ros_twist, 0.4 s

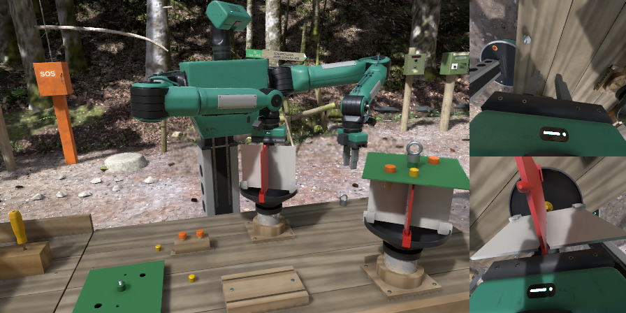R 415 46 1029, 0 -1 -100, -59 -81 0, 4. L 440 348 987, 0 0 -100, 100 -5 0, 32. Base. Camera 1353 -361 1368, -91 28 -29, 30 95 -4

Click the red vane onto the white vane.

right_twist: {linear: {x: -0.003, y: 0.001, z: -0.051}, angular: {x: 0.00, y: 0.00, z: 0.00}}
right_gripper: {position: 0.000}
left_twist: {linear: {x: -0.002, y: 0.000, z: 0.001}, angular: {x: 0.00, y: 0.00, z: 0.00}}
left_gripper: {position: 0.032}
cmd_vel: {linear: {x: 0.000, y: 0.000}, angular: {z: 0.000}}
